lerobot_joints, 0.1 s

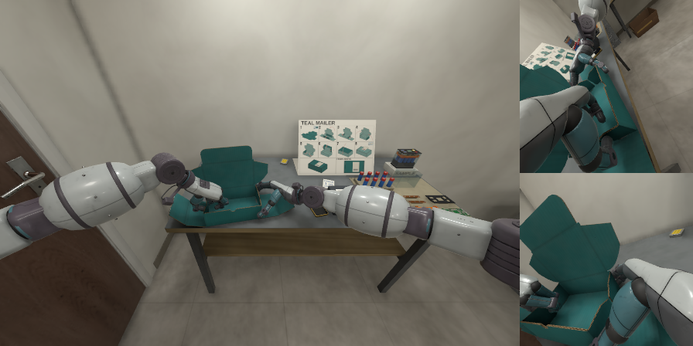R joints 97 44 -88 94 102 -13 36, 788 12 33, -15 83 -53, 98 19 2, 119, tips 23 -18 149, 31 138 148, 6 137 150. L joints 94 55 -70 105 80 -59 -33, 738 200 41, 19 16 -97, -27 96 10, 18, tips 24 -30 133, 26 -84 135, 9 -54 92. Torso joints 391. Base. Head 0 34. Camera 239 0 559, 82 0 -57, 0 -100 0
{"right_j1.pos": 96.7, "right_j2.pos": 44.1, "right_j3.pos": -88.0, "right_j4.pos": 93.8, "right_j5.pos": 102.2, "right_j6.pos": -13.2, "right_j7.pos": 35.7, "right_grip.pos": 100, "right_thumb_x.pos": 22.5, "right_thumb_y.pos": -17.8, "right_thumb_z.pos": 148.5, "right_index_x.pos": 30.5, "right_index_y.pos": 137.9, "right_index_z.pos": 148.0, "right_middle_x.pos": 6.0, "right_middle_y.pos": 136.6, "right_middle_z.pos": 150.0, "left_j1.pos": 94.3, "left_j2.pos": 54.6, "left_j3.pos": -70.1, "left_j4.pos": 104.7, "left_j5.pos": 80.0, "left_j6.pos": -58.9, "left_j7.pos": -33.0, "left_grip.pos": 15, "left_thumb_x.pos": 24.3, "left_thumb_y.pos": -30.4, "left_thumb_z.pos": 133.4, "left_index_x.pos": 25.5, "left_index_y.pos": -83.7, "left_index_z.pos": 134.9, "left_middle_x.pos": 8.7, "left_middle_y.pos": -54.3, "left_middle_z.pos": 92.2, "t1.pos": 390.8, "forward.pos": 0.0, "left.pos": 0.0, "turn_left.pos": 0.0, "pan.pos": -0.1, "tilt.pos": 34.4}

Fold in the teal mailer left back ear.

{"right_j1.pos": 96.7, "right_j2.pos": 43.9, "right_j3.pos": -88.0, "right_j4.pos": 93.5, "right_j5.pos": 102.5, "right_j6.pos": -13.6, "right_j7.pos": 35.8, "right_grip.pos": 100, "right_thumb_x.pos": 22.4, "right_thumb_y.pos": 0.7, "right_thumb_z.pos": 152.3, "right_index_x.pos": 29.4, "right_index_y.pos": 126.3, "right_index_z.pos": 151.9, "right_middle_x.pos": 5.2, "right_middle_y.pos": 128.9, "right_middle_z.pos": 151.8, "left_j1.pos": 96.3, "left_j2.pos": 55.1, "left_j3.pos": -66.6, "left_j4.pos": 102.0, "left_j5.pos": 89.6, "left_j6.pos": -63.8, "left_j7.pos": -34.8, "left_grip.pos": 14, "left_thumb_x.pos": 24.3, "left_thumb_y.pos": -31.0, "left_thumb_z.pos": 133.2, "left_index_x.pos": 25.4, "left_index_y.pos": -83.8, "left_index_z.pos": 135.0, "left_middle_x.pos": 8.7, "left_middle_y.pos": -54.3, "left_middle_z.pos": 92.5, "t1.pos": 390.9, "forward.pos": -0.1, "left.pos": 0.1, "turn_left.pos": 0.0, "pan.pos": -0.2, "tilt.pos": 34.5}
